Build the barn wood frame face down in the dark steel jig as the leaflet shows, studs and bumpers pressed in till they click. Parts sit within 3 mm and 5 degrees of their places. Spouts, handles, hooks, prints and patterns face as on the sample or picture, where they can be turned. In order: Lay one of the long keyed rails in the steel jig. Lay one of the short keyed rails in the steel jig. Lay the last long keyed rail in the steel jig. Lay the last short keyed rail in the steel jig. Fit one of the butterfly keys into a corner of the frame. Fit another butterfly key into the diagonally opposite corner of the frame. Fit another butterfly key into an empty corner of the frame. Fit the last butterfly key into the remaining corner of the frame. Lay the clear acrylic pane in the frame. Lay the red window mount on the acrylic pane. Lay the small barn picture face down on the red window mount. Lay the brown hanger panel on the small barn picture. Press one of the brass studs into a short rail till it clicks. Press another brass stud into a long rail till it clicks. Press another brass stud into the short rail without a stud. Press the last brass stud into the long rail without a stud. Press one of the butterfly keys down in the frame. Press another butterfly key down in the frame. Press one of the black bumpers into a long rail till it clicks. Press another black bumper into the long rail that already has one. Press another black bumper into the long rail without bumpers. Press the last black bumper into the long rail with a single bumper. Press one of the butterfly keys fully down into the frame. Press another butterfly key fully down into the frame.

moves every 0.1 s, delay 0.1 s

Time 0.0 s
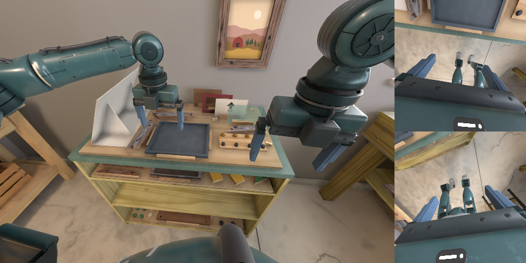C540 R544559299500600500598500481110e614515273 L474572344500600499598500480110e406527312 E511540

hold
R503501500 L500497502501501500500
R508504501 L499493506502503499500
R517508501 L498485513503506498500
R527512502 L497477521504509498500
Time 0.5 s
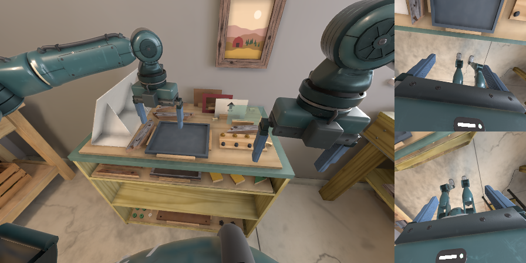C540 R546560299500600500598500481110e615515272 L473570346501600501597499477110e406527312 E511540

R536516503 L496470528506511497500
R543520504 L495464532508514496500
R546522504 L494461534509515496500
R547522504 L494460536509516496500
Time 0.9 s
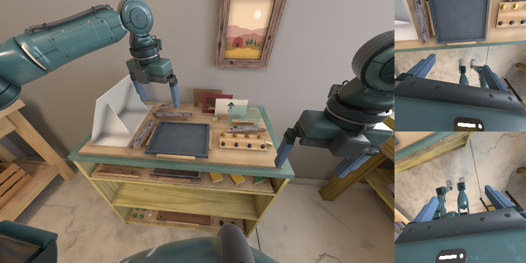C540 R563567301499600500598501481110e624523262 L471556358507599510591497459110e407524312 E511540

R547521504 L494461535509516496500e509486501
R547521504500500499500 L494461535509515496500e512484502
R546521503 L495464532508514496500
R547521504 L496469528507513496500
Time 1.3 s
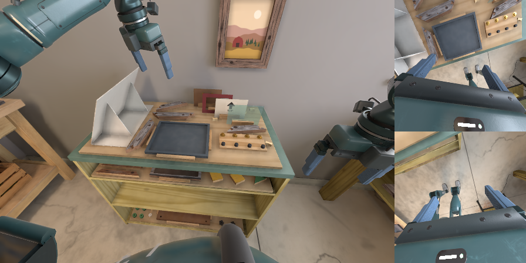C540 R583577303499600500598501481110e632531248 L469539374517597520579498439110e412518313 E511540

R543519504 L497477522506509497500
R537517503 L498485514504506499500
R528513502 L498491508
R518508501 L499497503501501500500
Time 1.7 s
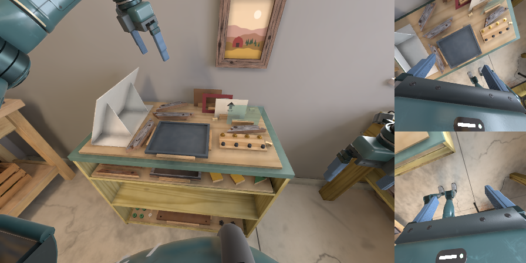C540 R601585304499600500598501481110e635536237 L467530382524594523570500429110e417514314 E511540

R509504501
hold
R500500500
R500500500
hold
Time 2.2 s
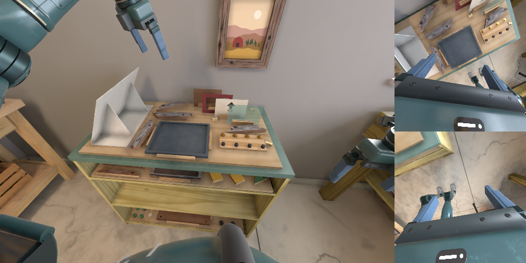C540 R604586305499600500598501481110e635536236 L467530383524594524570500429110e418514314 E511540

B502501503
B506505510
B511510519
B517516529
B522521539
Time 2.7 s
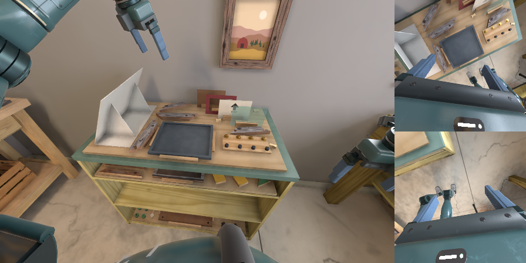C540 R604586305499600500598501481110e635537236 L467529383524594524570501429110e417514315 E511540

B527525547
B531529554
B534532559
B536535564
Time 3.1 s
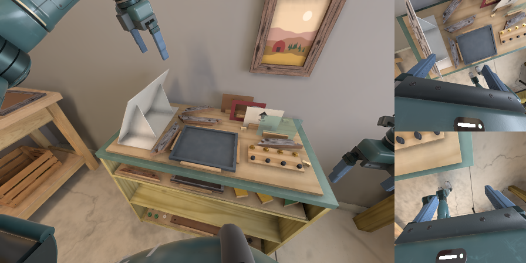C540 R604586305499600500598501481110e635536236 L467529383524594524570500429110e418514314 E511540

B538537569
B540539572
B540539572
B540540572
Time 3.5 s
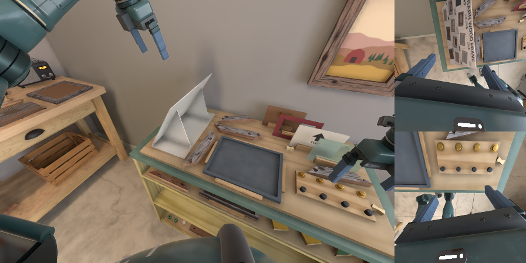C540 R604586305499600500598501481110e635536235 L467530383524594524570500429110e418514314 E511540

B539539570
B537536566
B534533562
B532530557
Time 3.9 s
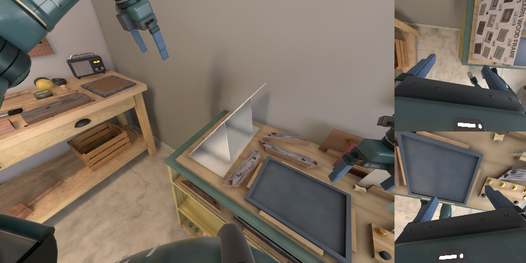C540 R604586305500600500598500481110e635536235 L467530383524594524570500429110e418514314 E511540

B528526549
B524523543
B519518534
B514513524
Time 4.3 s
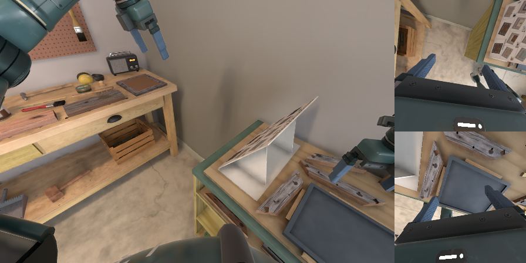C540 R604586305500600500598500481110e635536235 L467530382524594524570500429110e418514314 E511540

B508507515
B503502506
hold
hold
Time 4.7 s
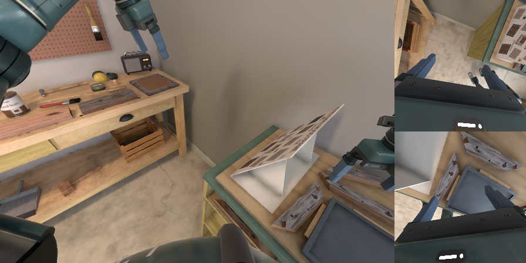C540 R604586305500600500598500481110e635536235 L467530383524594524570500429110e418514314 E511540

hold
hold
L500500500
hold
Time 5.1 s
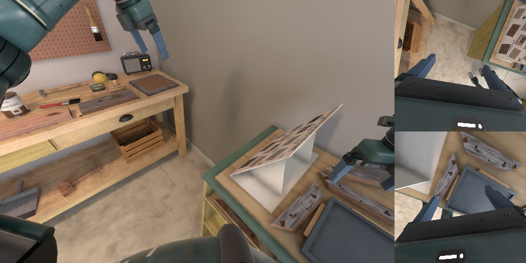C540 R604586305500600500598501481110e635536235 L467530383524594524570500429110e418514314 E511540

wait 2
E491500
E467501
E434502
E401503
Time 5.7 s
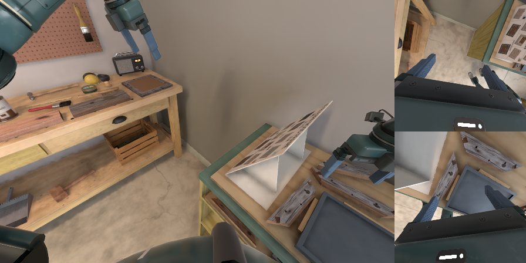C540 R599586312500600500599500488110e634536245 L456529380522594526575500434110e412514308 E507540

E376504
E364505
E367505
E384504
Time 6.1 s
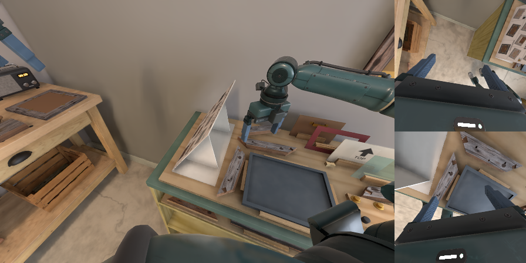C541 R544586350500600500592500540110e609536311 L387529337506594533598500481110e385513253 E477541

E413503
E448502
hold
hold
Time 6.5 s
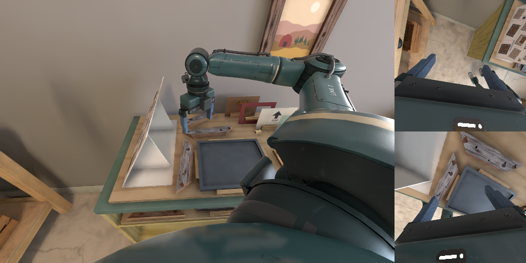C542 R499586358500600500571500570110e573536344 L357529290494594533598500517110e385513210 E456542

hold
hold
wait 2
R502503504500497500460
R504508509500492500460
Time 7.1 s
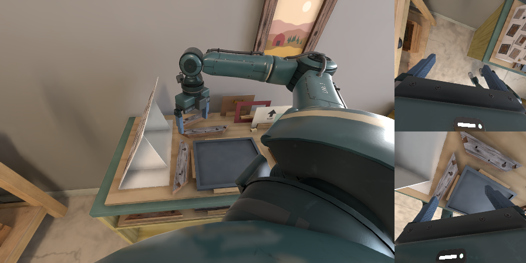C542 R497586358500600500570500571110e571536345 L356529287493594533598500519110e385513208 E455542

R507515516500486500460
R509521523500480500460
R512527529500474500464
R514531533500470500500
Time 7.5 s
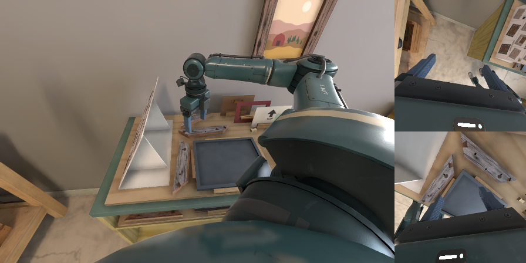C542 R499592365499600499554501584080e573537345 L356529287493594533598500519110e385513208 E455542

R515532534500469500500
R514531534501469500500
R513528531501472500500
R511523526500476500500
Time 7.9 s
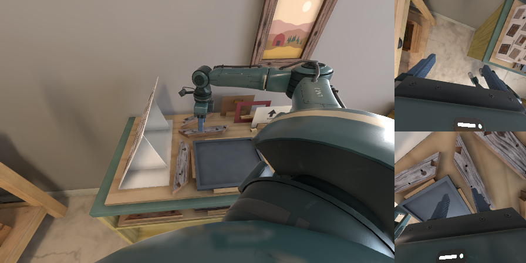C542 R505606380499600499512501599053e572540345 L356529287493594533598500519110e385513208 E455542

R508517519500482500500
R504510511501490500500
R502504505501495500500
hold
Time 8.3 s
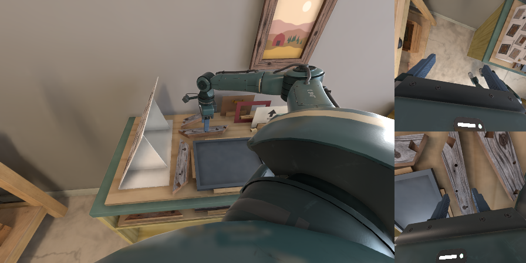C542 R509613388499600500485500599053e570543346 L356529287493594533598500519110e385513208 E455542

hold
hold
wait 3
R500504500
R499509500
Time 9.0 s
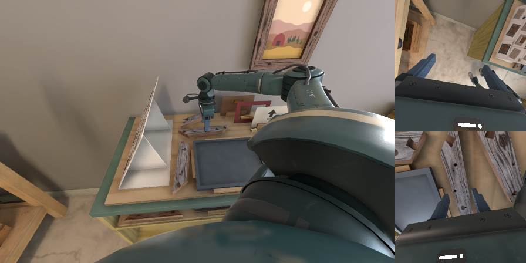C542 R509614389499600500483500599053e570543346 L356529287493594533598500519110e385513208 E455542

R499513500
R499515500500501501500
R499514500e496500502
R500510500
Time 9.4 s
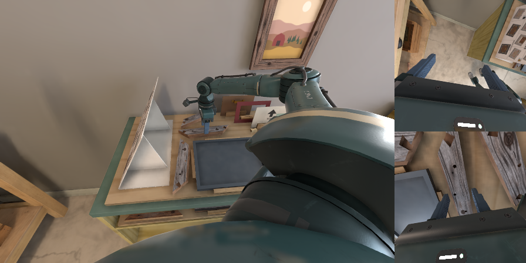C542 R509619389499600500484500599053e569544346 L356529287493594533598500519110e385513208 E455542

R500504501
hold
R500500500
R500500500500500500479
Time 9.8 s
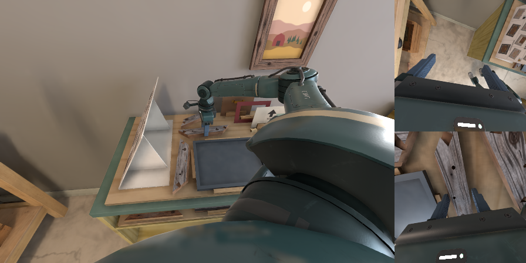C542 R508621389498600500484500599053e568544347 L356529287493594533598500519110e385513208 E455542

hold
hold
hold
hold
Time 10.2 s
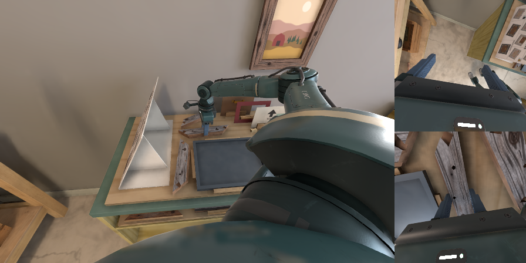C542 R508622389498600500484500599042e568544347 L356529287493594533598500519110e385513208 E455542

hold
R500496500
R501491499
R504485495
R510482489500501500500
